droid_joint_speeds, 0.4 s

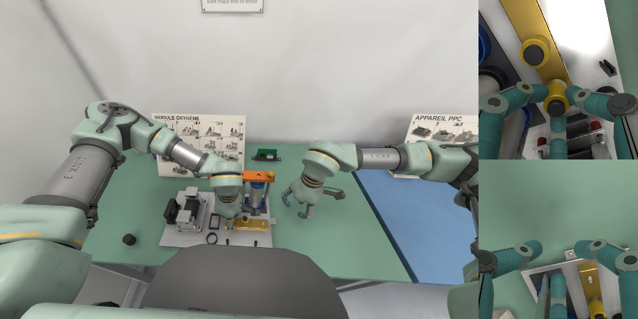R joints 89 44 -101 127 -128 97 99, 389 -183 979, 0 0 -100, -70 71 0, 38, tips 0 -27 146, 23 14 147, -24 14 147. L joints 93 18 -115 124 -125 81 -89, 354 50 939, 0 0 -100, -99 -13 0, 20, tips 0 16 146, 17 -10 146, -15 -9 146. Torso joints 454. Base. Camera 107 3 1491, 70 4 -72, 5 -100 0

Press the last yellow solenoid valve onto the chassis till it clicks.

[0.00, 0.00, 0.00, 0.00, 0.00, 0.00, 0.00, 0.73, 0.000, 0.000, 0.000, 0.000, 0.000, 0.000, 0.000, 0.000, 0.000, -0.05, -0.01, -0.03, -0.03, -0.05, -0.02, 0.01, 0.97, 0.000, 0.000, 0.000, 0.000, 0.000, 0.000, 0.000, 0.000, 0.000, 0.000, 0.000, 0.000, 0.000]
